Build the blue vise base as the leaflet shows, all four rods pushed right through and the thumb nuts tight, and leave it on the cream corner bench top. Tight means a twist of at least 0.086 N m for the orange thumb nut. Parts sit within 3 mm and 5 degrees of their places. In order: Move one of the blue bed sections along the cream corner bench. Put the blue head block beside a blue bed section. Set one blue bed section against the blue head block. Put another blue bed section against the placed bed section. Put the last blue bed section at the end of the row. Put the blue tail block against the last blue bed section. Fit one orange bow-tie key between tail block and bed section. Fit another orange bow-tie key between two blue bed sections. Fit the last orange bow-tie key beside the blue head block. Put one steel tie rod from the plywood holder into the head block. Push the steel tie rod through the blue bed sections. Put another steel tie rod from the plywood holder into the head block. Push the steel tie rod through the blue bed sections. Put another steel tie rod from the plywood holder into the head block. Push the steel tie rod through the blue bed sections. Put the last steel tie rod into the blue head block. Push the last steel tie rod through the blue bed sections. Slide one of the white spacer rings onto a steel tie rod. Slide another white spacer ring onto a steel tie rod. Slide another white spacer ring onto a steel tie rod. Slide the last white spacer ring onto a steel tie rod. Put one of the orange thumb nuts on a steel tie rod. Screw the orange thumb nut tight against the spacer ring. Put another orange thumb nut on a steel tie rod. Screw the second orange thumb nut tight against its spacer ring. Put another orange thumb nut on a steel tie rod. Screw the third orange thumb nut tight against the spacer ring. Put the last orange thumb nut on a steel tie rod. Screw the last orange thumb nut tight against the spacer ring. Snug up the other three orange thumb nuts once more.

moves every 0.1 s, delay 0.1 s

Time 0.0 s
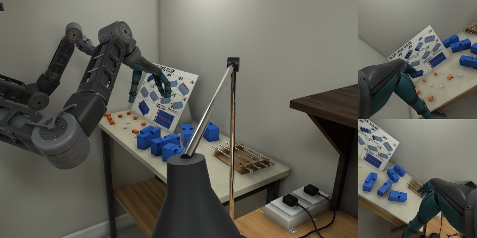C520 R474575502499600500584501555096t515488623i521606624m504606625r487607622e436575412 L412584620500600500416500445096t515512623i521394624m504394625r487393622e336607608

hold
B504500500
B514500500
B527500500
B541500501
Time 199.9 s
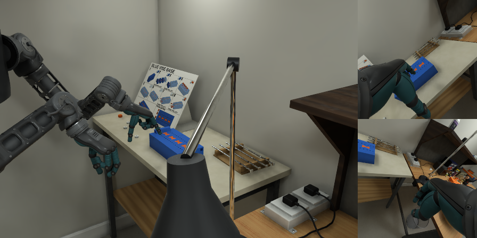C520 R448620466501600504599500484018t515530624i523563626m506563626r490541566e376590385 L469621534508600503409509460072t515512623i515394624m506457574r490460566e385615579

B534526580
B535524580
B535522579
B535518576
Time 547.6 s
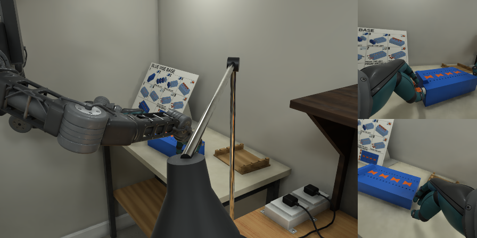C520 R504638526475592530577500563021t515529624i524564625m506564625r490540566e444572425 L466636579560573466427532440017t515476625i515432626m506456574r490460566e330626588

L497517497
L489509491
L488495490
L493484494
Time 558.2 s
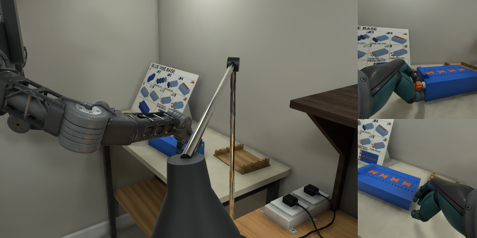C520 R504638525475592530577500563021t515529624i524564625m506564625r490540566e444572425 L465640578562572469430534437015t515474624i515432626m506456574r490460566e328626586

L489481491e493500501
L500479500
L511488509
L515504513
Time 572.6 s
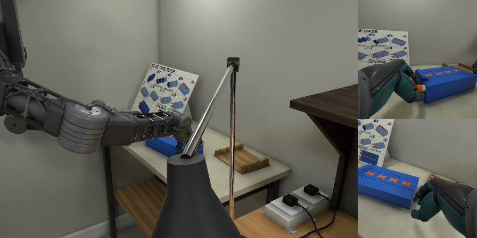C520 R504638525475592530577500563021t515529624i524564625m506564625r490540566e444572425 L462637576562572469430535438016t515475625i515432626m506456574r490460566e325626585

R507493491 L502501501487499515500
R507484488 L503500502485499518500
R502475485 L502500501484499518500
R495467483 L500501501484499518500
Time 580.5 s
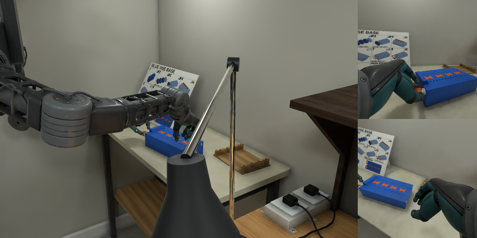C520 R501615513475592530577500563021t515529624i524564625m506564625r490540566e440562411 L463634577562572470430533436017t515476624i515432625m507456574r490460566e327625591

L499521500t500498500
L489512490
L486495487
L490481490
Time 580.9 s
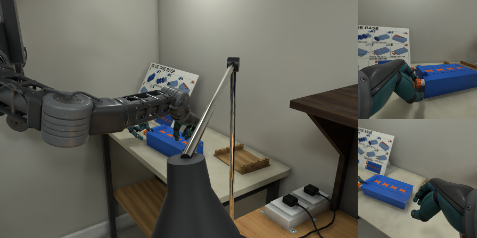C520 R501615513475592530577500563021t515529624i524564625m506564625r490540566e440562411 L461641576562573470430533436016t515474624i515430626m507456574r490460566e326625589

L501479500
L511488510
L514505513
L510519509
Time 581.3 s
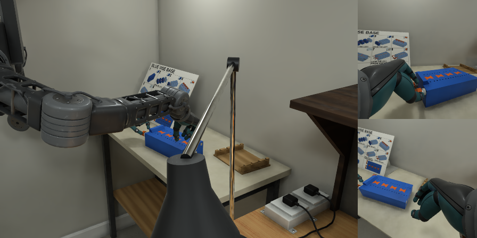C520 R501615513475592530577500563021t515529624i524564625m506564625r490540566e440562411 L463634577562572470430533436016t515475624i515432625m507456574r490460566e326625590

L499521499t500499500
L489512490e488500494
L486495487e488499497
L490481491e494499500
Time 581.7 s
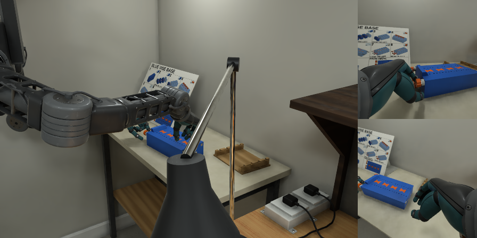C520 R501615513475592530577500563021t515529624i524564625m506564625r490540566e440562411 L461640575562573470430533436016t515474624i515430626m507456574r490460566e325625589

L501479501e504499505
L511488510e512499510
L514505513e512499508
L510519509e506500502
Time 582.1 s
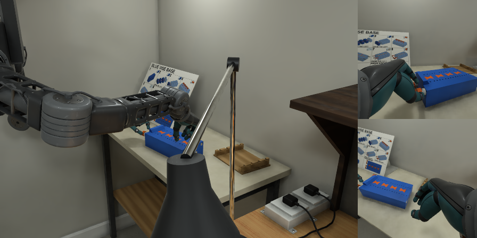C520 R501615514475592530577500563021t515529624i524564625m506564625r490540566e440562411 L463635577562572469430533436016t515476625i515432625m507456574r490460566e328624592

L499521499e496502494
L490512491e488502489
L486495488e487501492
L490481491e493500498
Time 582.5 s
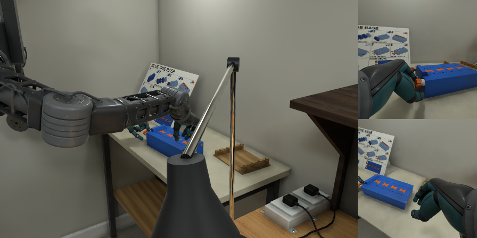C520 R501615513475592530577500563021t515529624i524564625m506564625r490540566e440562411 L462641576562573470430533436016t515474624i515431626m507456574r490460566e326625589

L501479500e504499505
L511488509e512498510
L514505512e511499508
L510519510e506500502
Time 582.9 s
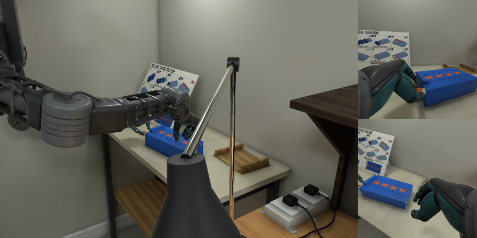C520 R501615513475592530577500563021t515529624i524564625m506564625r490540566e440562411 L464635577562572469430533436017t515476625i515432625m507456574r490460566e328625591

L499521500e496502494
L490512491e488502489
L486495487e487501492
L490481490e493500498
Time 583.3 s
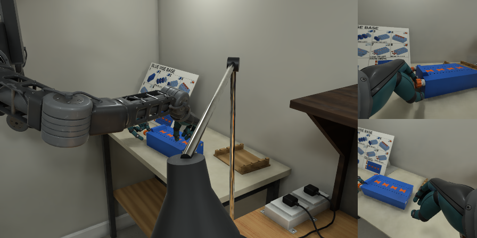C520 R501615513475592530577500563021t515529624i524564625m506564625r490540566e440562411 L461640575562573470430533436016t515474624i515430626m507456574r490460566e325625589

L501479500e504499505
L511488510e512498510
L514505513e511499508
L510519509e506500502
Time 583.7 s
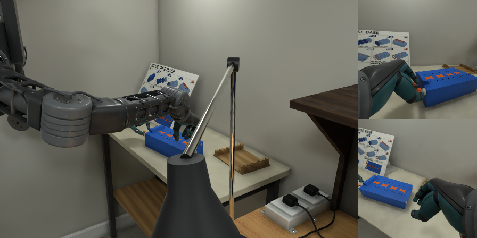C520 R501615513475592530577500563021t515529624i524564625m506564625r490540566e440562411 L463634577562572470430533436017t515476625i515432625m507456574r490460566e327625590

L499521499e496502494
L489512490e488502489
L486495487e487501491
L490481491e493500498
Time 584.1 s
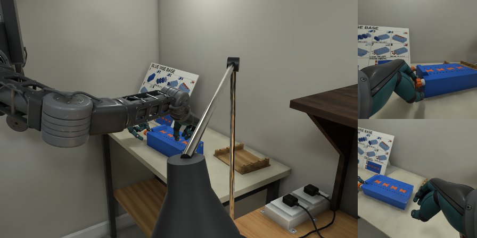C520 R501615513475592530577500563021t515529624i524564625m506564625r490540566e440562411 L461640575562573470430533436016t515474624i515430626m507456574r490460566e324625588

L501479501e504499506
L511487510e512498510
L514505513e512499508
L510519509e506500502
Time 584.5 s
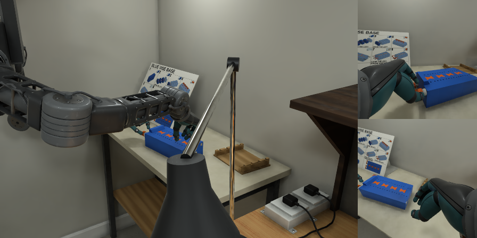C520 R501615513475592530577500563021t515529624i524564625m506564625r490540566e440562411 L463634577562572470430533436017t515476625i515432625m507456574r490460566e327625590

L499521499e496502494
L490512490e488502489
L486496487e487501491
L490481491e493499497
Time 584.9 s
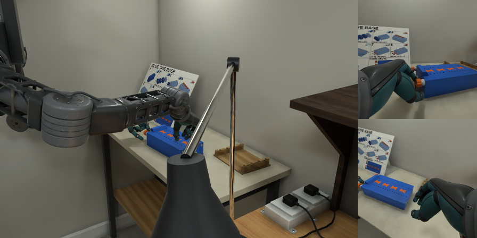C520 R501615513475592530577500563021t515529624i524564625m506564625r490540566e440562411 L462641576562573470430533436016t515474624i515431626m507456574r490460566e326625589

L501479501e504499505
L510488510
L513505512
L510519509
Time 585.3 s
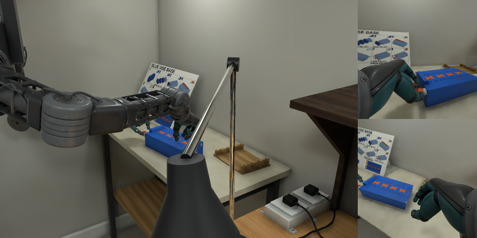C520 R501615514475592530577500563021t515529624i524564625m506564625r490540566e440562411 L463635577562573470430533436016t515475625i515432625m507456574r490460566e327625591

L500521499
L490512491
L486495487
L489482490
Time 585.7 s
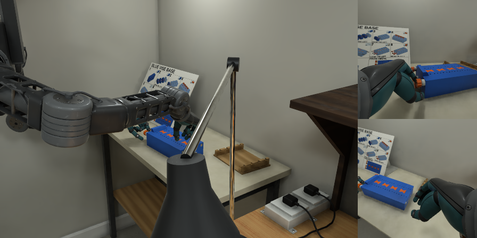C520 R501615513475592530577500563021t515529624i524564625m506564625r490540566e440562411 L461640575562573470430533436016t515474624i515430626m507456574r490460566e324625587

L499486498
L506499505
L506503506
L502501503
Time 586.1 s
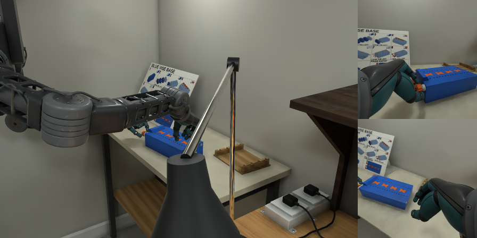C520 R501615513475592530577500563021t515529624i524564625m506564625r490540566e440562411 L461637576562573470430533436015t515474624i515432625m507456574r490460566e325625588

hold
hold
hold
L502501501490500510500
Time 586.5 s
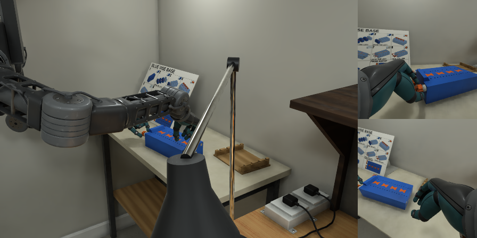C520 R501615513475592530577500563021t515529624i524564625m506564625r490540566e440562411 L462637576562573470430533436015t515474624i515432625m507456574r490460566e325625588

L503502502481500521500
L505500503477501525500e534494525
L503500501478501524500e533494518
L501500500486501515500
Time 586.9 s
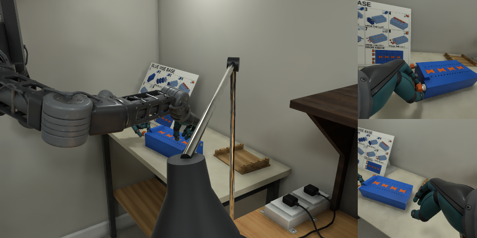C520 R501615514475592530577500563021t515529624i524564625m506564625r490540566e440562411 L462638576540576449426495433015t515474624i515432625m507457574r490460566e334624595

Lt500495500i501505500
L499501499500500501500
Lt500495500i500505500
Lt500496500i500502500
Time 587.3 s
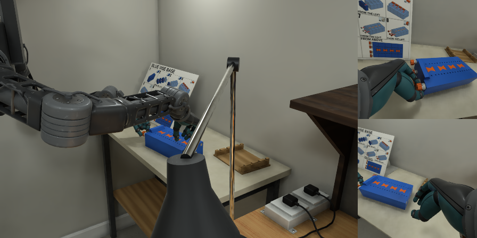C520 R501615513475592530577500563021t515529624i524564625m506564625r490540566e440562411 L462638575533575443427483434009t515470625i516436626m507457574r490460566e340623597

L500500500501500499500t500497499i500503499
L500500500t501490497i502511497m500500499r500500498
Lt501483494i502518494m500500497r500500497
Lt501481493i503519493r500500497
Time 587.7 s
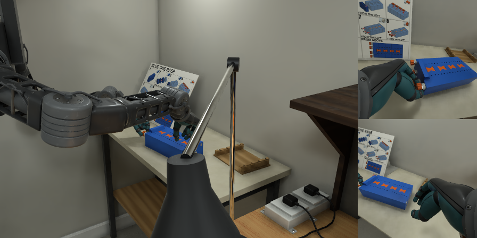C520 R501615513475592530577500563021t515529624i524564625m506564625r490540566e440562411 L462638575534576444426484434006t516468624i515437625m507456572r490460564e339623597

Li503519493m500500497r500500497
L500499500501500499500m500500497r500500497
L500499500505500495500m500500497r500500497
L499500499509500489500m500500497r500500497
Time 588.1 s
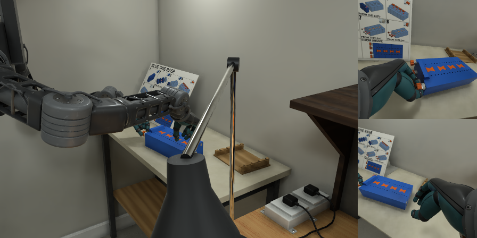C520 R501615513475592530577500563021t515529624i524564625m506564625r490540566e440562411 L462638575535576445426486434006t515468624i515438625m507456569r490460561e339623597

L498500498512500486500
L497500498512500487500t502482494m500500497r500499497
L498500499509500490500
L499500499506500493500i503520493m500500497
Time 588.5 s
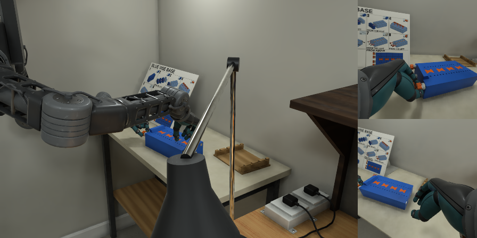C520 R501615513475592530577500563021t515529624i524564625m506564625r490540566e440562411 L462638575549576457426510434006t516467624i515437625m507456566r490459557e332624594

L499500499504500495500t501482494m500499498r500499499
L499500500504500496500
L499500500504500496500
L499500499505500495500
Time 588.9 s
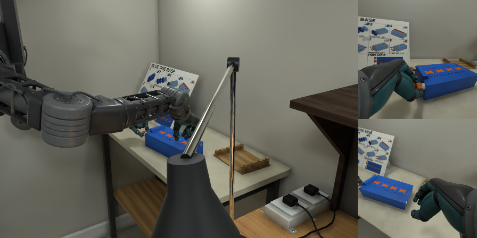C520 R501615513475592530577500563021t515529624i524564625m506564625r490540566e440562411 L462638575554575463427520435006t516467624i515438625m507455563r490458556e329625592

L499500499508500491500
L498500499510500488500
L498500499512500486500e485502480
L498501499512500487500e487502481
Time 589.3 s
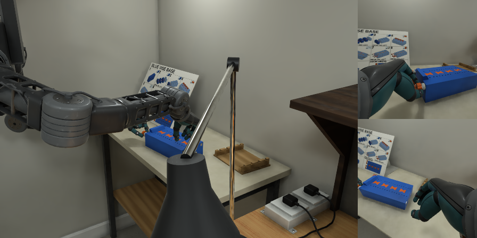C520 R501615513475592530577500563021t515529624i524564625m506564625r490540566e440562411 L461638575567570473432541439006t516468624i515438625m507455563r490458556e323625585

L498500499507500492500
hold
hold
hold
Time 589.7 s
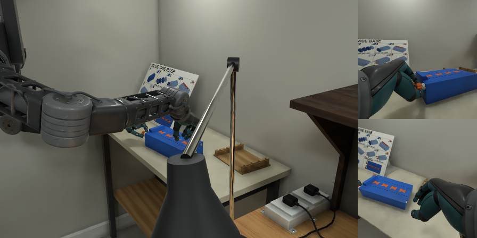C520 R501615513475592530577500563021t515529624i524564625m506564625r490540566e440562411 L461638575571566478436550442006t516468624i515438625m507455563r490458556e321626582

hold
hold
L500499501
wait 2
Lt500491497i502510497
Lt500499500i500499500
Lt500502500i500498500
Lt500503500i500496500
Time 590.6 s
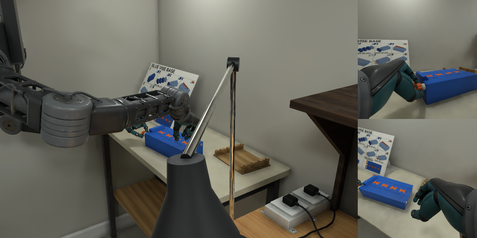C520 R501615513475592530577500563021t515529624i524564625m506564625r490540566e440562411 L461638575571566478436550442009t515470624i515437625m507455563r490458556e321626582

Lt500503500
Li500497500
Lm500500502r500501502
Lt500501500m500501505r500501505
Lt500501500m499500506r500501505
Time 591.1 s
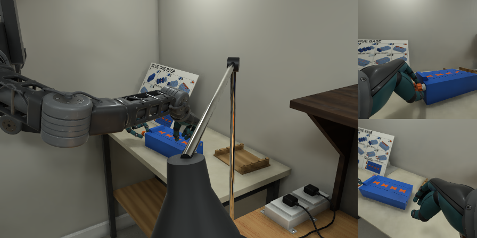C520 R501615513475592530577500563021t515529624i524564625m506564625r490540566e440562411 L461637575571566478436550442014t515473624i515433625m507455564r490458556e321626582

Lt500501500m499500506r500501506
Lt500501500m500500505r500501505
Lm500501504
Lm500500502r500500502
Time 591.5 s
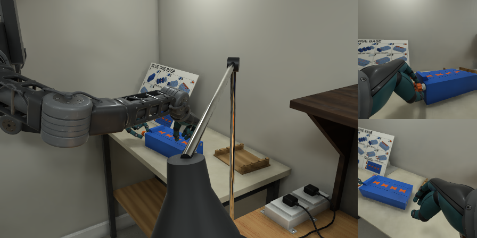C520 R501615513475592530577500563021t515529624i524564625m506564625r490540566e440562411 L461638575571566478436550442015t515474624i515432625m506456571r490460564e321626582

Lm500500502
hold
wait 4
L502499501492500509500
L503499502483499519500
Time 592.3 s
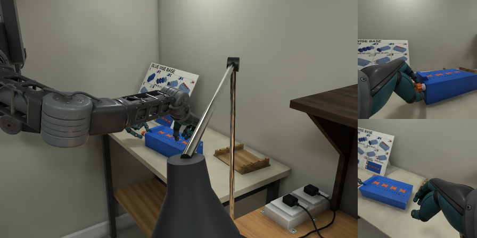C520 R501616513475592530577500563021t515529624i524564625m506564625r490540566e440562411 L461638575568569475433544440015t515474624i515432625m507456574r490460566e322626585

L504498504480500523500
L503499502479500523500e530492531
L502499502479500524500
L502500502481500522500
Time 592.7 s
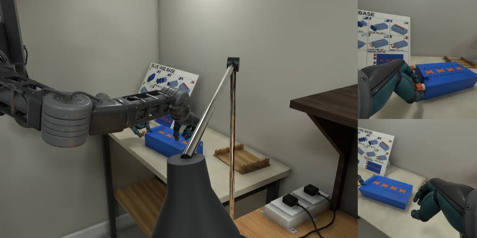C520 R501615513475592530577500563021t515529624i524564625m506564625r490540566e440562411 L462638575543577452426500432015t515474624i515432625m507456574r490460566e335623598

L502499501488501514500
Lt500496500i500505500
hold
Lt500496500i500505500
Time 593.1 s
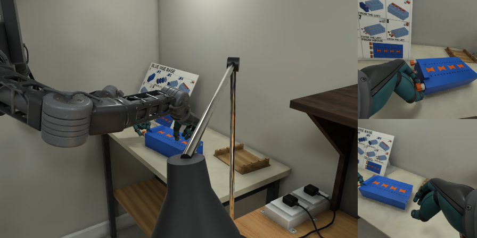C520 R501615513475592530577500563021t515529624i524564625m506564625r490540566e440562411 L462638575533576444427483434010t515471624i515435626m507456574r490460566e340622600

Lt500496500i500501500
hold
Lt500497499i500506498
Lt501491497i502514496m500500497r500499498
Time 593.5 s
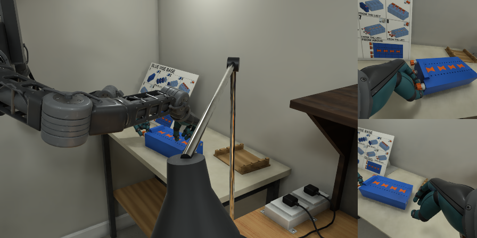C520 R501615513475592530577500563021t515529624i524564625m506564625r490540566e440562411 L462638575533576444427484434008t515469624i515436626m507456574r490460566e340622600

Lt501483494i503520493r500500497
L500500500500500499500t502482494i503520493m500500497r500500497
Lt502481494m500500497r500500497
Lm500500497r500500497
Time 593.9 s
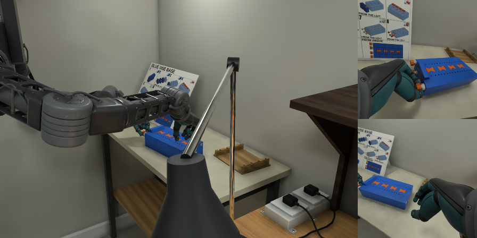C520 R501615513475592530577500563021t515529624i524564625m506564625r490540566e440562411 L462638575534576444427484434006t515469624i515439625m507456571r490460563e340622600

Lm500500497r500500497
Lm500500497r500500497
hold
L500501499m500500497r500499498
hold
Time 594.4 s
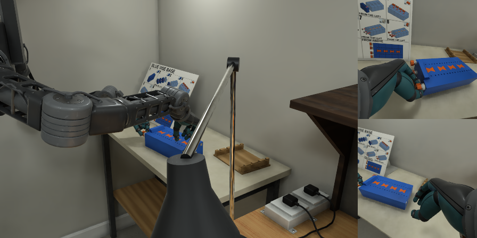C520 R501615513475592530577500563021t515529624i524564625m506564625r490540566e440562411 L462638575534576444427484434006t515468624i515439625m507456566r490459558e340622600

Lm500500497r500499498
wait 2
L499500499505500495500m500499499r500499499
L498500498511500489500
L497501498513500486500
